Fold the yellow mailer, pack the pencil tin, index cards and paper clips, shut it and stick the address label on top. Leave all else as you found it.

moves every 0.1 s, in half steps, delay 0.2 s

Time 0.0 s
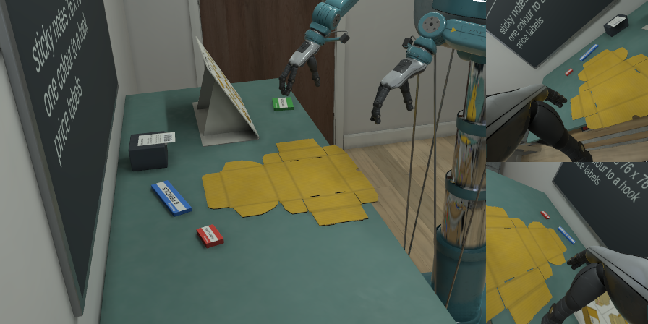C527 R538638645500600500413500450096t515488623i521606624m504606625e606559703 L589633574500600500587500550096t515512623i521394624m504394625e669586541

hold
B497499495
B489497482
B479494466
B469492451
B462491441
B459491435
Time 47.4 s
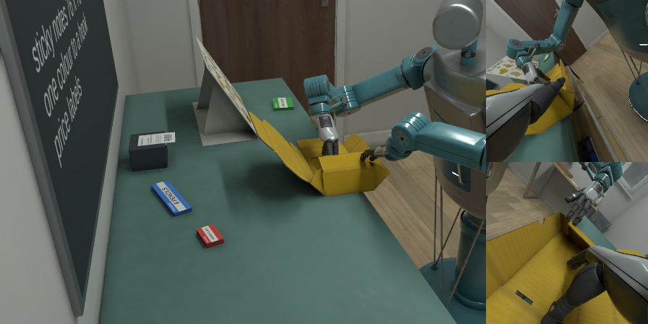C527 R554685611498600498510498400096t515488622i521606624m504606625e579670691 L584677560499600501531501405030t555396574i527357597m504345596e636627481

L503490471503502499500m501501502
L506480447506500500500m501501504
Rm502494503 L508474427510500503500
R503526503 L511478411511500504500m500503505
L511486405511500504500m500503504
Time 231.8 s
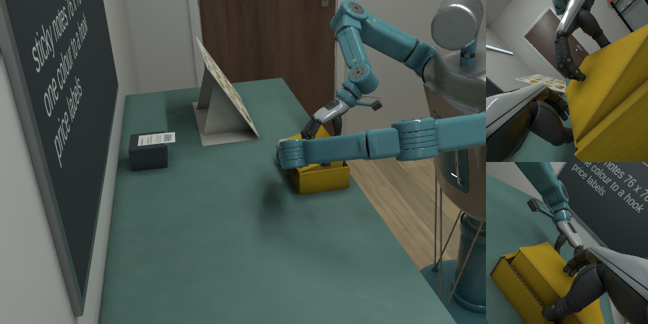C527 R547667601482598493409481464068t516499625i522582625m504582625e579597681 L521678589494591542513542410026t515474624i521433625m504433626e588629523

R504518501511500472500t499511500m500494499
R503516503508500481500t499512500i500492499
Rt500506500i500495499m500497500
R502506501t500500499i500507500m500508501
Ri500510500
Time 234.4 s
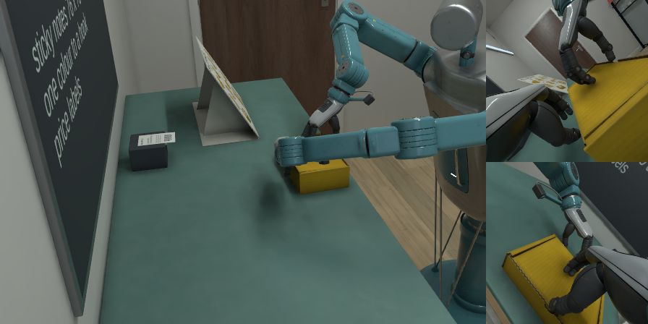C527 R548668601501600501407502463052t515513625i521579625m504581625e579597680 L519674588494591542513542410030t515476625i521431626m504431626e588628524

R512476596500496500500t500503500m500495500e539496598 L507456450510488503500
R513490609500496500500i500498500m500499500e545510610 L504486453513478504500
R513494613500496500500t500509498i500495499m500496499 L502504459515472507500
R515492614501496498500t500502500i501500500m500499500 L500508465516468509500
R515492615501496498500e563554609 L499506470517466512500
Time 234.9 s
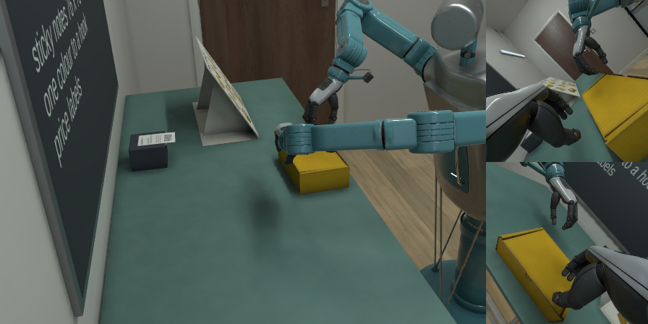C527 R551659624501600500408501461033t516522625i521570625m504571625e591597707 L520660575486587546522548415032t515477624i521430626m504430626e597621508

R515494615502496501500e567568602 L498500474515466513500
R515494615502496501500i500501500e572576591 L498496474512468514500
R515494615502496501500e576584580 L495490475512468514500
R515494615503496499500e581582569 L493490477512466514500
R515494615503496499500e584572553 L490488478512466514500
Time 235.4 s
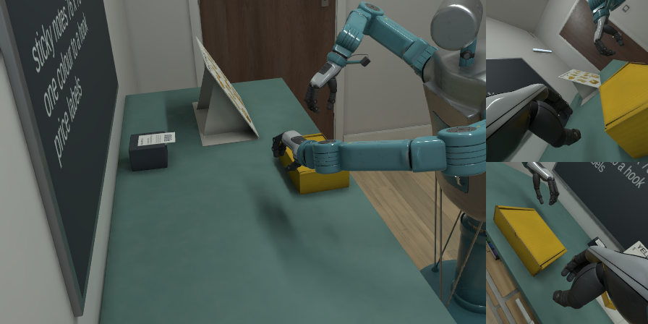C527 R555656653500600500410500457031t515524625i521570625m504570625e609615733 L518660567462578550539562432032t515477624i521430626m504430626e608626494

R514494611500496500500e578568539 L490488478510466516500
R512494591500496500500 L490484478510466516500
R508496567 L488484477512466514500
R503498539 L489484476512466514500
L489486476512466514500
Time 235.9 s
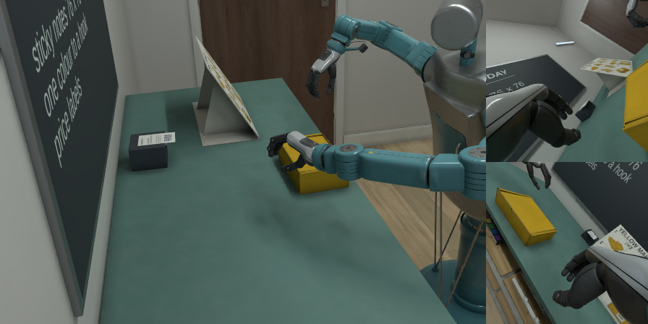C527 R559655678500600499411500454031t515524625i521570625m504570625e626630742 L515656562440568542547573450032t515477624i521430626m504430626e613635489

R499500504 L491486476512466514500
L491488476512466514500
L491488476513466512500
L493490477513466512500
L494492477513466512500
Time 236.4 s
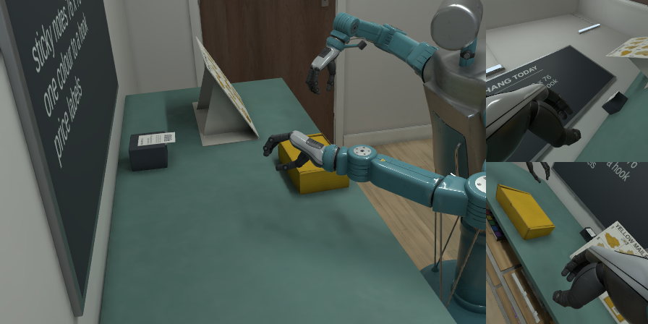C527 R559655684500600500411500454031t515524625i521570625m504570625e628632743 L512652554420554526549584476032t515477624i521430626m504430626e617653489

L496496480514466510500e492536520
L496500478515464511500e489532524
L500504479516464509500
L503510482516466509500
L505512485515466507500
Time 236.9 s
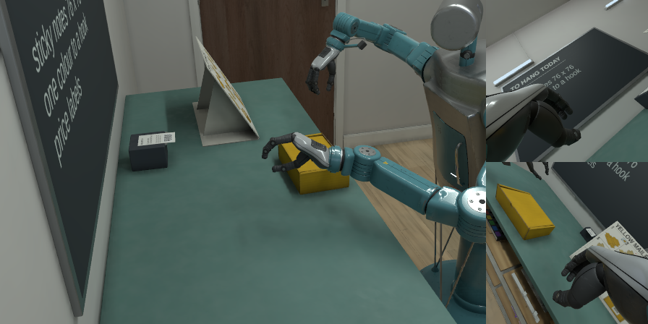C527 R559655684500600500411500454031t515524625i521570625m504570625e628632743 L510650548411545508545589500032t515477624i521430626m504430626e616661493

L506514487513468504500
L505512489511474504500
L504508493506484502500
L503504497502492501500
L500500500
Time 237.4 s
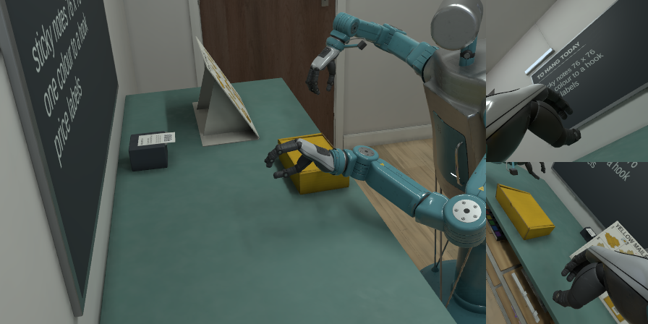C527 R559655684500600500411500454031t515524625i521570625m504570625e628632743 L511653543409540488537590524032t515477624i521430626m504430626e612670501

hold
hold
hold
hold
Le495478490
L499500502e488454479
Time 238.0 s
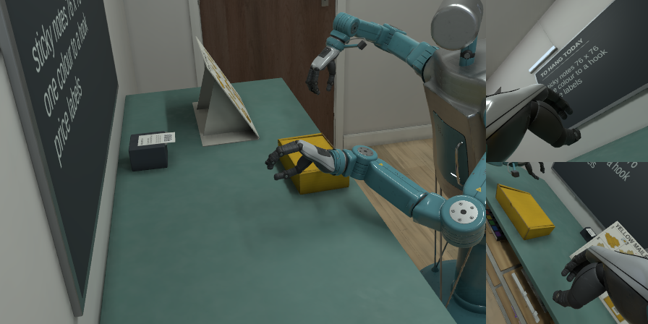C527 R559655683500600500411500454031t515524625i521570625m504570625e628632743 L511653542410540485536590526032t515477624i521430626m504430626e612671502

Le486442477
Le485440481
Le486440483
Le487440488
L500500500e486440491
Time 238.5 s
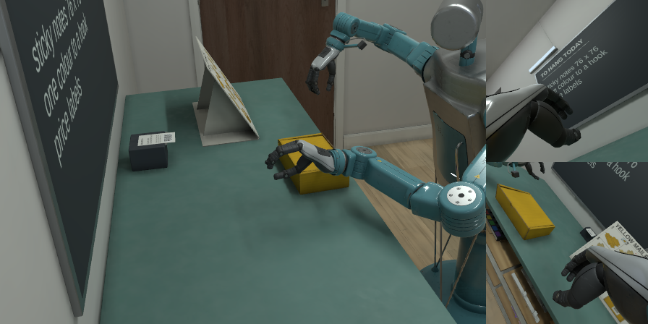C527 R559655684500600500411500454031t515524625i521570625m504570625e628632743 L511653543409540485535590525032t515477624i521430626m504430626e608657498

Le487440496
Le485440500
Le486438504
Le485438508
Le489456507
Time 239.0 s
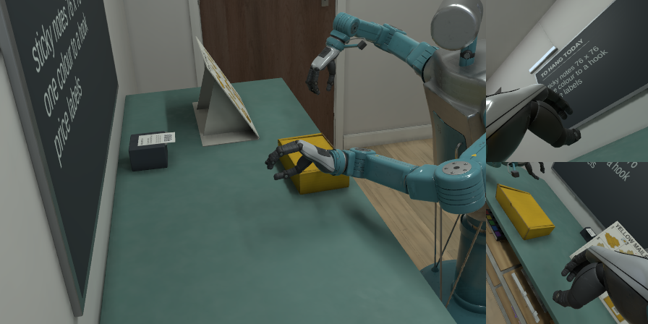C527 R559655683500600500411500454031t515524625i521570625m504570625e628632743 L511653542409540485535590525032t515477624i521430626m504430626e605645497

hold
hold
hold
B504500493
B512501480
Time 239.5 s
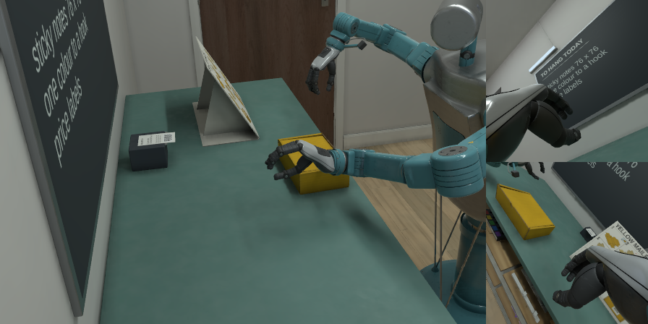C527 R559655683500600500411500454031t515524625i521570625m504570625e628632743 L511653543410540485536590526032t515477624i521430626m504430626e603636498

B522502465
B531503452
L498502499 B538503442
B543503435
B545502430
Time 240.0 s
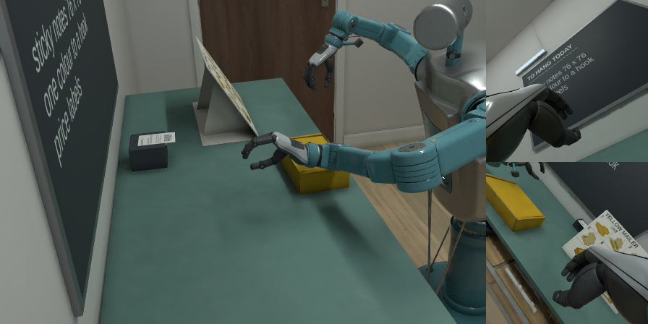C527 R558655698500600500405500467031t515524625i521570625m504570625e635632747 L490653565408540498539590520032t515477624i521430626m504430626e575636508

B545502429
B543502432
B540503437
B534503446
B527502458
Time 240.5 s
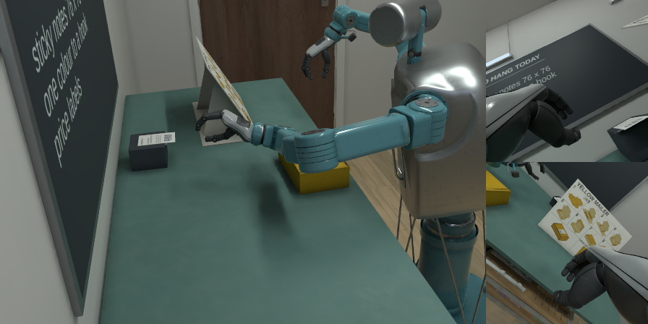C527 R559655723500600500400500491031t515524625i521570625m504570625e645632751 L462653610411540520543590510032t515477624i521430626m504430626e535636531

R503498499 B518501472
B508500486
hold
hold
hold
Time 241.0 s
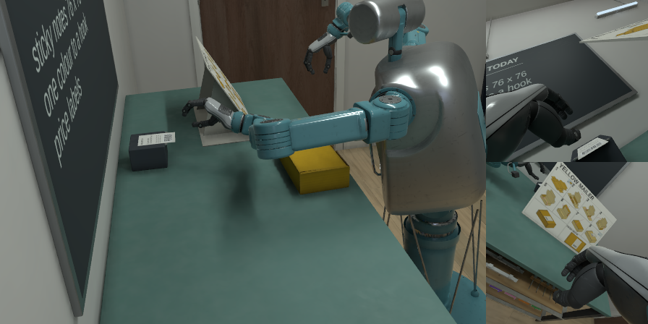C527 R563655735500600500400500503031t515524625i521570625m504570625e652632753 L453653634414540530544590505032t515477624i521430626m504430626e512636550

hold
hold
hold
L497512501
L495526503
L492542506
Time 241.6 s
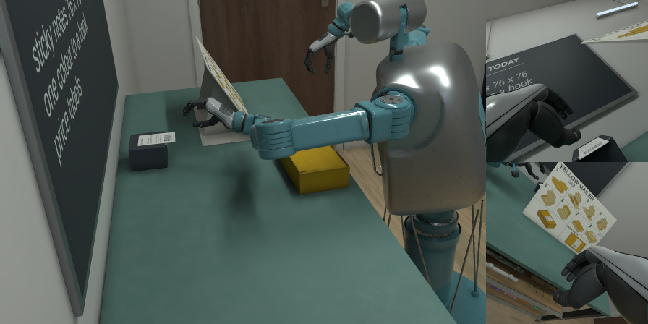C527 R563655734500600500400500502031t515524625i521570625m504570625e652632753 L453653633414540530544590505032t515477624i521430626m504430626e513637550

L491552508
L493548508500502500500e497520516
L494534505
L497516501
hold
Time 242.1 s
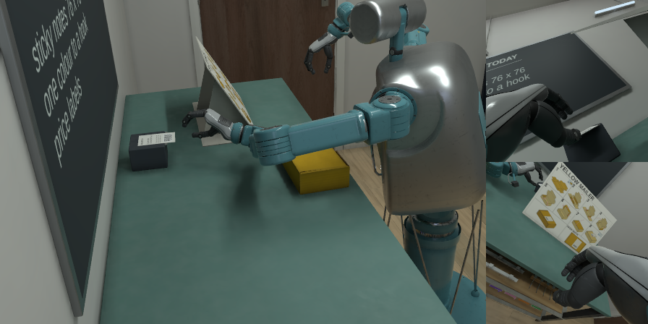C527 R563655734500600500400500502031t515524625i521570625m504570625e652632753 L452663635414540531544590505032t515477624i521430626m504430626e512642553

hold
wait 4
L498498499
hold
hold
hold
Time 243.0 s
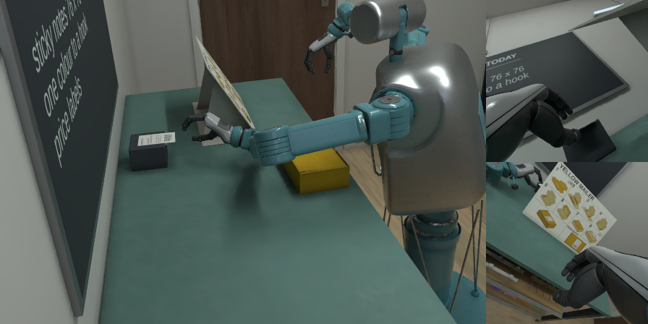C527 R563655734500600500400500502031t515524625i521570625m504570625e652632753 L451665635414540531544590505032t515477624i521430626m504430626e512643554

L484510504499500502500
L468518509501500504500
L460522513500500506500
L460518513
L461512505499498502500e499504523
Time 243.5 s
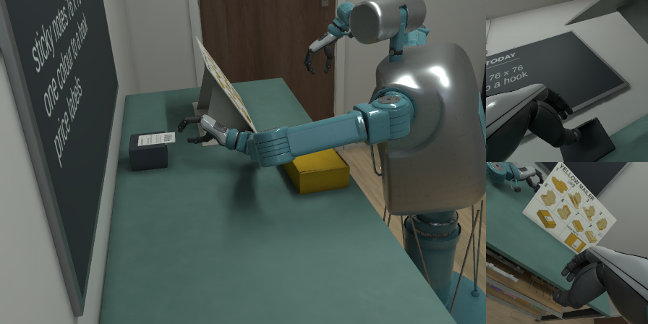C527 R563655734500600500400500502031t515524625i521570625m504570625e652632753 L447668636413538531542591505032t515477624i521430626m504430626e512644556

L463504499e499498516
L472500496e500498508
L482502499e499500504
L490500499
hold
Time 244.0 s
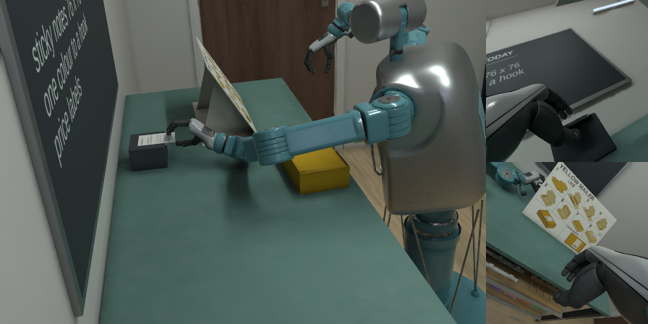C527 R563655734500600500400500502031t515524625i521570625m504570625e652632753 L438670637412537530540591505032t515477624i521430626m504430626e512646561

hold
Lt500496500i500504500m500503500
Lt500494500i500506500m500506500
Li500506500
Lt500495500i500506500m500506500
Lt500495500i500506500m500506500
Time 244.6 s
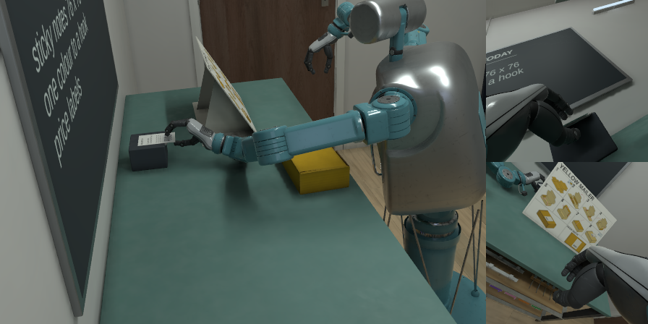C527 R563655734500600500400500502031t515524625i521570625m504570625e652632753 L437670637412537530540591505026t515474625i521433626m504432626e511646561

Li500506500m500506500
Lt500495500i500506500m500506500
Lt500495500i500506500m500506500
Lt500495500i500507500m500506500
Lt500495500m500501499
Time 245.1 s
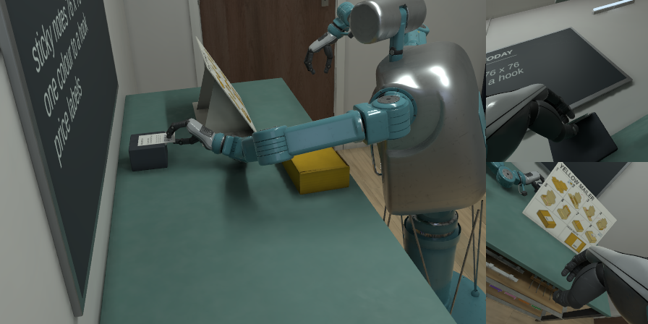C527 R563655734500600500400500502031t515524625i521570625m504570625e652632753 L437670637412537530540591505010t515467625i521442626m504442626e511646561

Lt500495500i500504499
Lt500495500
Lt500497499i500505498m500503499
Lt501494497i499508497m500505499
Lt501490496i499511496m500506498
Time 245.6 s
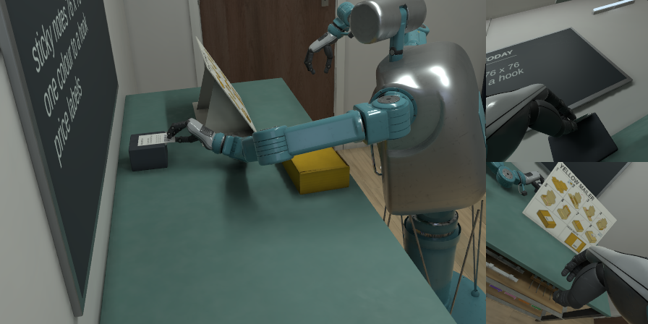C527 R563655734500600500400500502031t515524625i521570625m504570625e652632753 L437670637412537530540591505001t515461625i522447626m504443625e511646561

hold
L502500501i499509497
L504494501
L510484501
L516472501500502500500
